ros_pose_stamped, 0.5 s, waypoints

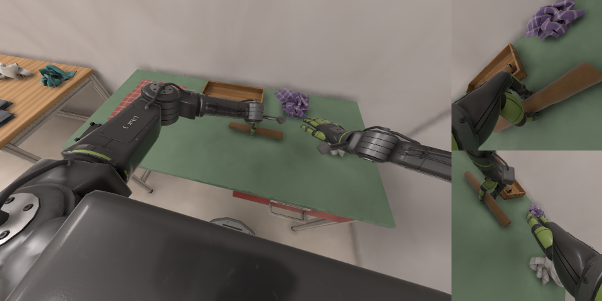R 490 -224 955, 14 0 -99, 93 35 13, 29, tips 55 104 74, 27 143 97, 4 154 102, -18 145 98, -40 123 85. L 598 10 866, 2 1 -100, -100 -1 -2, 24, tips 14 -10 124, 27 -49 125, 7 -49 126, -10 -43 56, -22 -42 51. Base. Head 15 58. Camera 92 16 1432, 51 14 -85, 26 -97 0
right_pose: {position: {x: 0.4900, y: -0.2237, z: 0.9554}, orientation: {x: 0.570, y: 0.819, z: 0.039, w: 0.058}}
right_gripper: {position: 0.0295}
right_thumb: {thumb_x: 0.0552, thumb_y: 0.1038, thumb_z: 0.0741}
right_index: {index_x: 0.0268, index_y: 0.1430, index_z: 0.0972}
right_middle: {middle_x: 0.0042, middle_y: 0.1536, middle_z: 0.1016}
right_ring: {ring_x: -0.0178, ring_y: 0.1449, ring_z: 0.0977}
right_little: {little_x: -0.0403, little_y: 0.1232, little_z: 0.0851}
left_pose: {position: {x: 0.5977, y: 0.0098, z: 0.8657}, orientation: {x: -0.709, y: 0.705, z: -0.004, w: 0.012}}
left_gripper: {position: 0.0244}
left_thumb: {thumb_x: 0.0141, thumb_y: -0.0099, thumb_z: 0.1244}
left_index: {index_x: 0.0266, index_y: -0.0491, index_z: 0.1254}
left_middle: {middle_x: 0.0068, middle_y: -0.0495, middle_z: 0.1262}
left_ring: {ring_x: -0.0100, ring_y: -0.0428, ring_z: 0.0560}
left_little: {little_x: -0.0218, little_y: -0.0416, little_z: 0.0506}
base: {forward: 0.0000, left: 0.0000, turn_left: 0.000}
head: {pan: 0.260, tilt: 1.012}

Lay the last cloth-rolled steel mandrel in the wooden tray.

right_pose: {position: {x: 0.4895, y: -0.2236, z: 0.9558}, orientation: {x: 0.570, y: 0.819, z: 0.039, w: 0.058}}
right_gripper: {position: 0.0290}
right_thumb: {thumb_x: 0.0552, thumb_y: 0.1037, thumb_z: 0.0742}
right_index: {index_x: 0.0268, index_y: 0.1424, index_z: 0.0978}
right_ring: {ring_x: -0.0180, ring_y: 0.1455, ring_z: 0.0972}
right_little: {little_x: -0.0403, little_y: 0.1225, little_z: 0.0857}
left_pose: {position: {x: 0.5982, y: 0.0094, z: 0.8805}, orientation: {x: -0.709, y: 0.705, z: -0.005, w: 0.011}}
left_gripper: {position: 0.0092}
left_thumb: {thumb_x: 0.0178, thumb_y: -0.0518, thumb_z: 0.1143}
left_index: {index_x: 0.0188, index_y: -0.0343, index_z: 0.1184}
left_middle: {middle_x: 0.0038, middle_y: -0.0324, middle_z: 0.1161}
left_ring: {ring_x: -0.0101, ring_y: -0.0430, ring_z: 0.0559}
left_little: {little_x: -0.0215, little_y: -0.0416, little_z: 0.0505}
